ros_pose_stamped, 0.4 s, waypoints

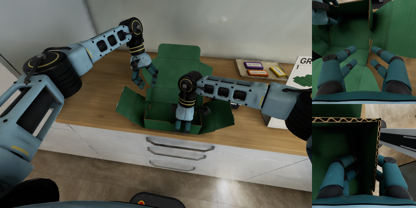R 412 -44 23, -34 0 -94, -94 0 34, 0, tips 18 -8 127, 19 5 127, -19 6 128, -19 -6 127. L 561 126 123, -30 -31 -90, -9 95 -29, 34, tips 18 25 131, 19 -25 131, -19 -25 131, -19 25 131. Base. Head 10 53. Camera 128 11 563, 59 11 -80, 17 -98 0
right_pose: {position: {x: 0.4125, y: -0.0443, z: 0.0227}, orientation: {x: 0.697, y: -0.697, z: -0.120, w: 0.122}}
right_gripper: {position: 0.0000}
right_thumb: {thumb_x: 0.0185, thumb_y: -0.0078, thumb_z: 0.1272}
right_index: {index_x: 0.0186, index_y: 0.0051, index_z: 0.1272}
right_middle: {middle_x: -0.0186, middle_y: 0.0063, middle_z: 0.1279}
right_ring: {ring_x: -0.0186, ring_y: -0.0063, ring_z: 0.1273}
left_pose: {position: {x: 0.5611, y: 0.1263, z: 0.1226}, orientation: {x: 0.024, y: -0.975, z: 0.154, w: 0.159}}
left_gripper: {position: 0.0339}
left_thumb: {thumb_x: 0.0182, thumb_y: 0.0251, thumb_z: 0.1307}
left_index: {index_x: 0.0186, index_y: -0.0250, index_z: 0.1306}
left_middle: {middle_x: -0.0186, middle_y: -0.0254, middle_z: 0.1306}
left_ring: {ring_x: -0.0186, ring_y: 0.0247, ring_z: 0.1308}
base: {forward: 0.0000, left: 0.0000, turn_left: 0.000}
head: {pan: 0.176, tilt: 0.920}

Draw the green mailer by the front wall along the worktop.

right_pose: {position: {x: 0.4124, y: -0.0425, z: 0.0225}, orientation: {x: 0.696, y: -0.697, z: -0.121, w: 0.120}}
right_thumb: {thumb_x: 0.0185, thumb_y: 0.0102, thumb_z: 0.1178}
right_index: {index_x: 0.0186, index_y: -0.0269, index_z: 0.0992}
right_middle: {middle_x: -0.0186, middle_y: -0.0287, middle_z: 0.0959}
right_ring: {ring_x: -0.0186, ring_y: 0.0266, ring_z: 0.1013}
left_pose: {position: {x: 0.5618, y: 0.1286, z: 0.1217}, orientation: {x: 0.024, y: -0.975, z: 0.153, w: 0.159}}
left_gripper: {position: 0.0342}
left_thumb: {thumb_x: 0.0182, thumb_y: 0.0242, thumb_z: 0.1310}
left_index: {index_x: 0.0186, index_y: -0.0254, index_z: 0.1306}
left_middle: {middle_x: -0.0186, middle_y: -0.0257, middle_z: 0.1307}
left_ring: {ring_x: -0.0186, ring_y: 0.0256, ring_z: 0.1305}
base: {forward: -0.0001, left: 0.0000, turn_left: 0.001}
head: {pan: 0.171, tilt: 0.910}
